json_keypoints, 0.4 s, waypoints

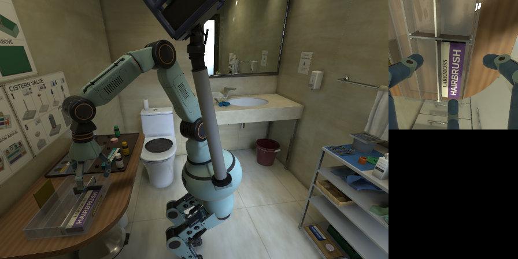R 378 271 102, 11 5 -99, -87 49 -7, 92, tips 0 -54 147, 46 27 147, -46 27 146. Base. Camera 72 838 516, -11 -90 -41, -99 13 -2
{"arm": {"points": [365.2, 264.1, 220.7, 427.0, 243.3, 105.5, 329.8, 298.0, 97.8], "thumb": [0.0, -54.3, 146.7], "index": [46.5, 27.0, 146.6], "middle": [-46.5, 26.6, 146.3]}, "base": [0.0, 0.0, 0.000]}

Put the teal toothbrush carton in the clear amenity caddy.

{"arm": {"points": [357.8, 212.8, 218.2, 414.3, 178.2, 103.5, 349.9, 269.9, 99.0], "thumb": [0.0, -53.7, 146.5], "index": [46.6, 27.7, 146.8], "middle": [-46.6, 26.6, 146.2]}}
